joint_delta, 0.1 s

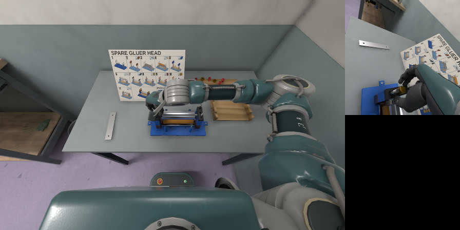R joints 77 34 -90 126 50 -63 47, 413 75 138, 2 1 -100, 62 78 2, 30, tips 15 24 125, 23 69 125, 6 69 125, -10 40 66, -22 40 59. Torso joints 697. Base. Head 0 60. Camera 121 -3 602, 50 0 -86, 0 -100 0

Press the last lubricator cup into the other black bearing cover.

R514501511504522491497501t500499500i500500500m500500500r500500499l501500501 B500500500
